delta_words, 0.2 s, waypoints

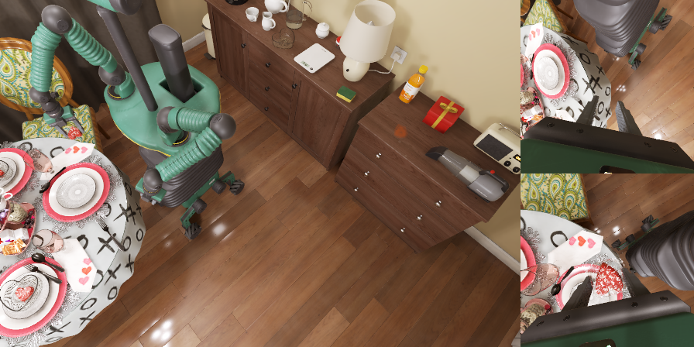R -884 1234 861, 0 100 0, 91 0 42, 62. L -477 1250 525, -37 92 9, 85 38 -37, 39. Base. Camera 1436, 0 89 46, 100 0 0

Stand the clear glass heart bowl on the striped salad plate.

R right 1 up 1 tipaway 0 close 1 L right 1 tipaway 0 B493509533
